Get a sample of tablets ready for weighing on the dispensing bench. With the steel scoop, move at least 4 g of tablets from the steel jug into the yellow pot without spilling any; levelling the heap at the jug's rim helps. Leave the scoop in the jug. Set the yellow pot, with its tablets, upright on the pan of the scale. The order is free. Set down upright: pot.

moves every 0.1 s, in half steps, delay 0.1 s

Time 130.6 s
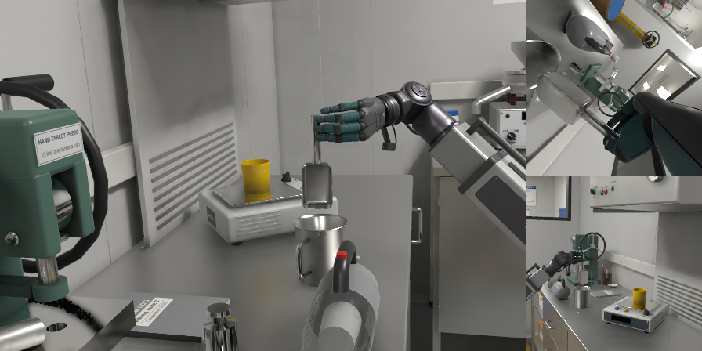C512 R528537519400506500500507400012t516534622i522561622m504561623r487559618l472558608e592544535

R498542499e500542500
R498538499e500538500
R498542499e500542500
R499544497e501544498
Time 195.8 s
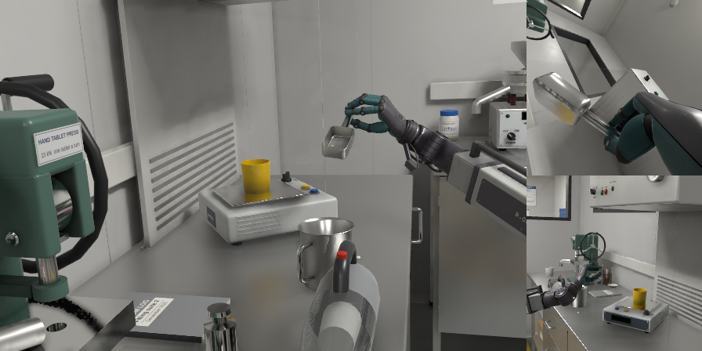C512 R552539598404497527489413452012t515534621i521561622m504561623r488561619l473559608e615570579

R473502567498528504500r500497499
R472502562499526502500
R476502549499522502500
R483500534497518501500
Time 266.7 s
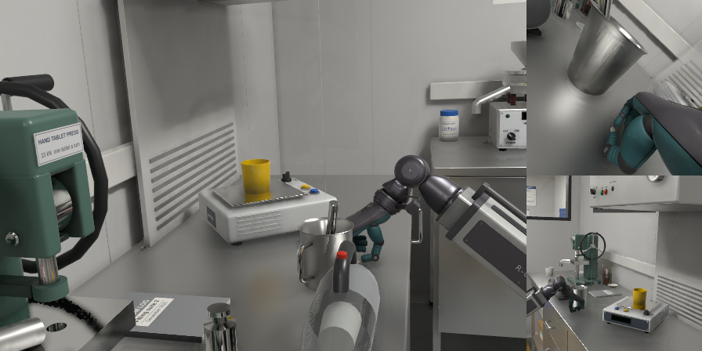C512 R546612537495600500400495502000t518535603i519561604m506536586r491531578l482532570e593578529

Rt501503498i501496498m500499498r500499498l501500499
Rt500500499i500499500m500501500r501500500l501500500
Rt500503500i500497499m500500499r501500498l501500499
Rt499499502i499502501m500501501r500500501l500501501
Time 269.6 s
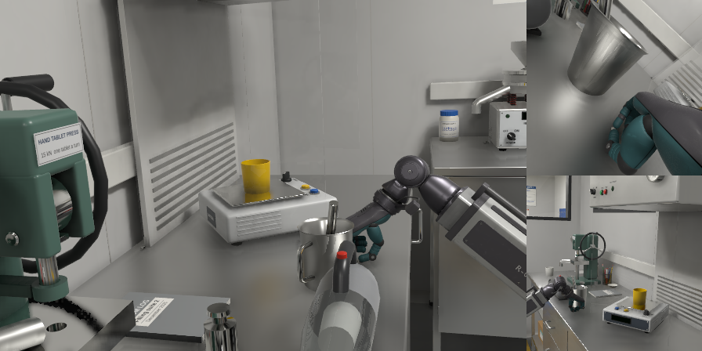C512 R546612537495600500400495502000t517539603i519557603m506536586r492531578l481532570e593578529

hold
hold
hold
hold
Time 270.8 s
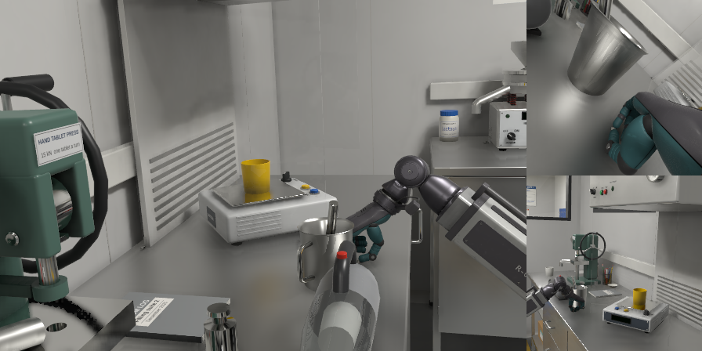C512 R546612537495600500400495502000t517539604i519557604m506536587r492531578l481532570e593578529

hold
hold
hold
hold
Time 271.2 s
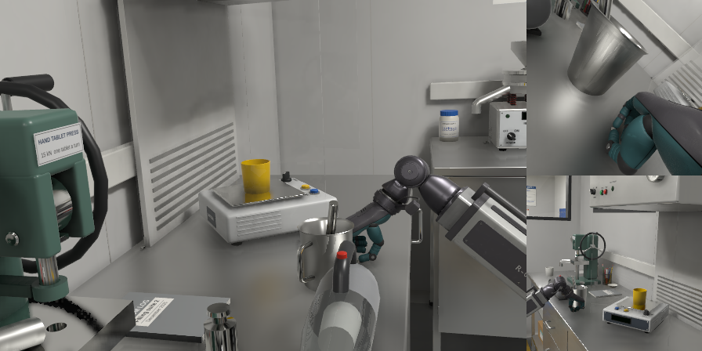C512 R546612537495600500400495502000t517539604i519557604m506536587r492531578l481532570e593578529

hold
hold
hold
hold
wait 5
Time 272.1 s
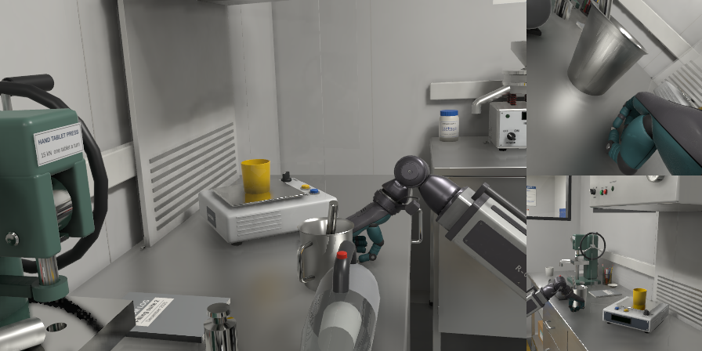C512 R546612537495600500400495502000t517539604i519557604m506536587r492531578l481532570e593578529

hold
hold
hold
hold
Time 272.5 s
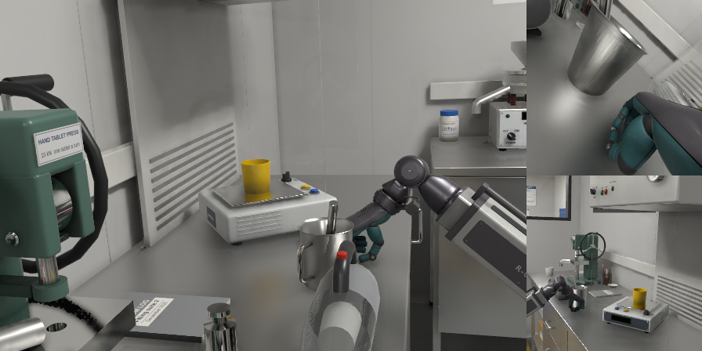C512 R546612537495600500400495502000t517539604i519557604m506536587r492531578l481532570e593578529

hold
hold
hold
hold
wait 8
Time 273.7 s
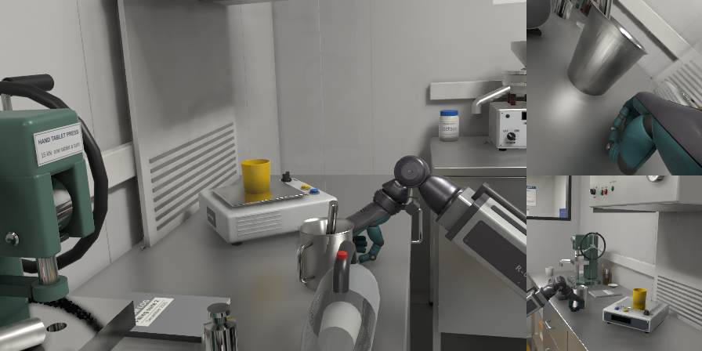C512 R546612537495600500400495502000t517539604i519557604m506536587r492531578l481532570e593578529

hold
hold
hold
hold
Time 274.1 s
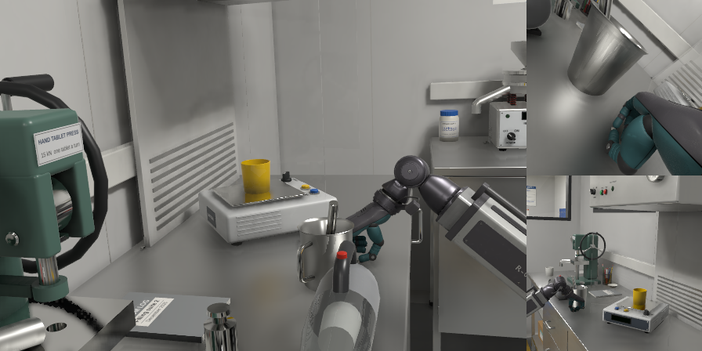C512 R546612537495600500400495502000t517539604i519557604m506536587r492531578l481532570e593578529

hold
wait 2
R500496500
R500492500
R498488499
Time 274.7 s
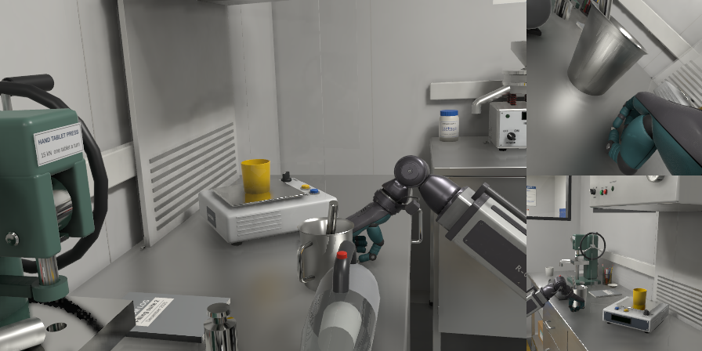C512 R546611537495600500400495502000t517539604i519557604m506536587r492531578l481532570e593578529

R498488499
hold
R499498497
hold
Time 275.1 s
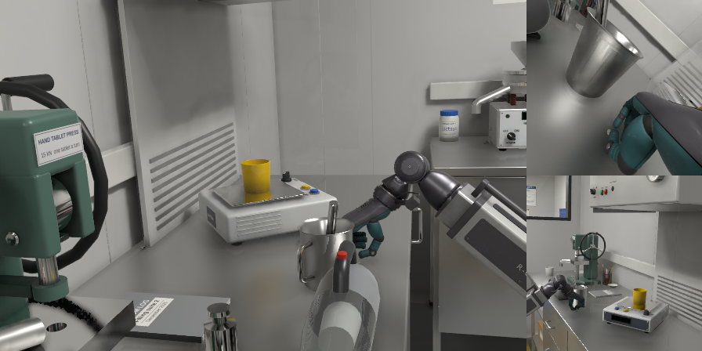C512 R546609537495600500400495502000t517539604i519557604m506536587r492531578l481532570e593576529

hold
hold
hold
hold
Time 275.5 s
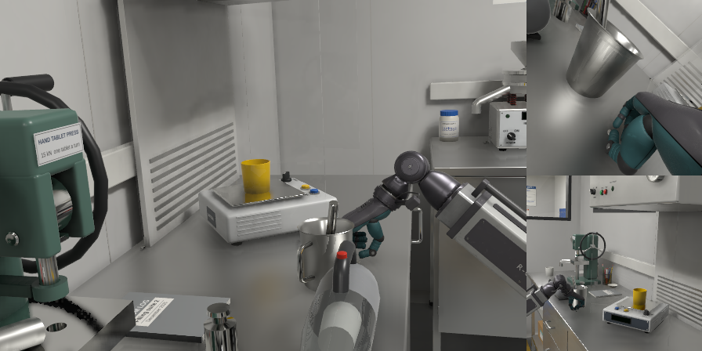C512 R546609537495600500400495502000t517539604i519557604m506536587r492531578l481532570e593576529

hold
hold
hold
R498470499
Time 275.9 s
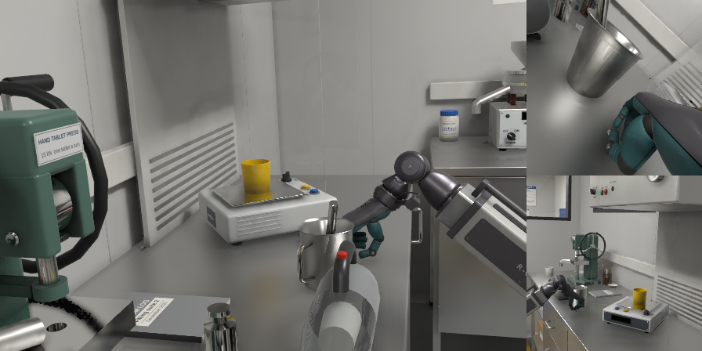C512 R546609537495600500400495502000t517539604i519557604m506536587r492531578l481532570e593576529

R498440499502498501500
R497430501509488509500
R497440501517480516500
R499452502520476520500
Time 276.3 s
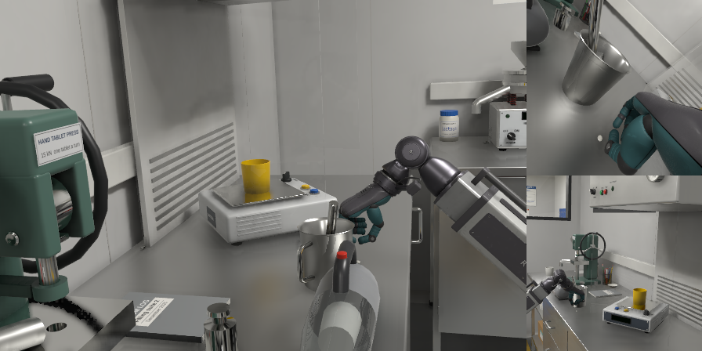C512 R546599537492600503400492498000t517539603i519557604m506536587r492531578l481532570e593568529

R500460500522476520500
R498468499522474520500
R496470498522474520500
R497474497522476520500
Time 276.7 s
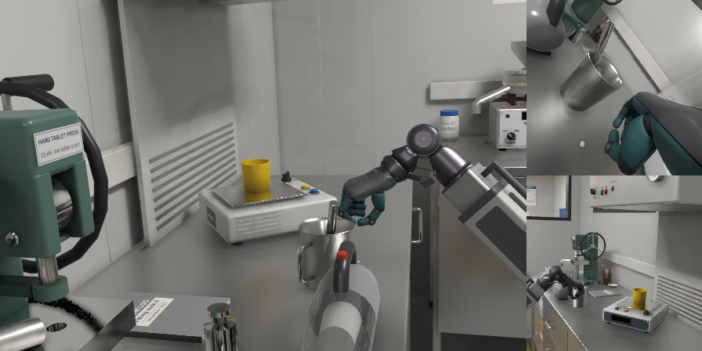C512 R545590537476596515405479478000t517539603i519557604m506536587r492531578l481532570e598564529

R496476494522476520500
R494478493522476520500
R495480491520474520500
R496482489520474520500
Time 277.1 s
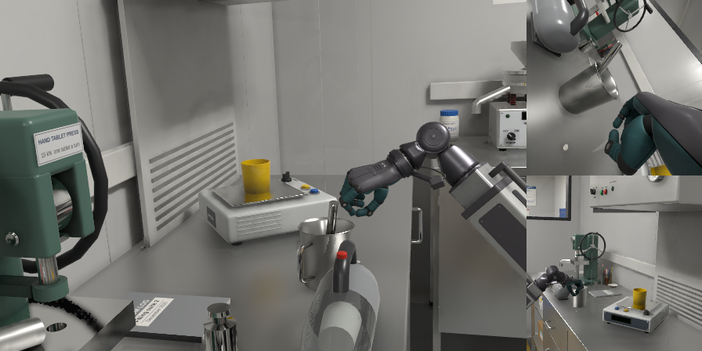C512 R544585537461589523413472460000t517539603i519557604m506536587r492531578l481532570e602565529

R495482487522476519500
R494484484522476519500
R495484482522474519500
R495484482522474519500
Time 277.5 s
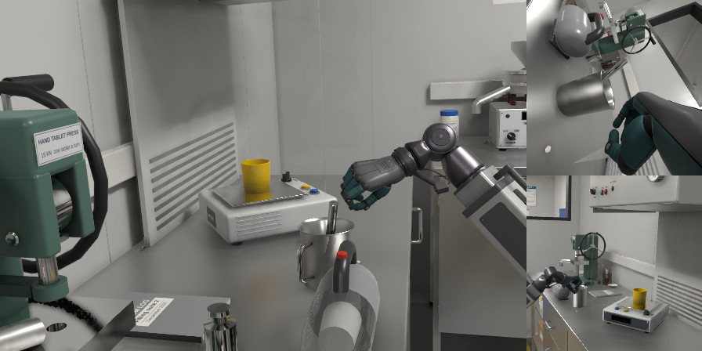C512 R543580535442577528428468438000t517539603i519557604m506536587r492531578l481532570e604566529

R496484481523474517500
R496484479523474517500
R497484477523474517500
R496486474521474516500
